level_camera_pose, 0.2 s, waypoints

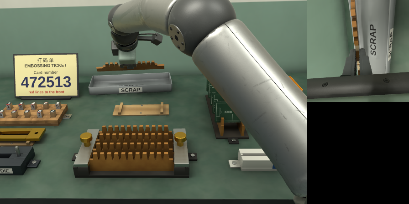R -85 348 925, -1 77 64, 2 64 -77, 5. Camera 1239, -1 47 88, 100 3 0
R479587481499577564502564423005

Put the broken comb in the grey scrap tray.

R478590485498574567502567426001
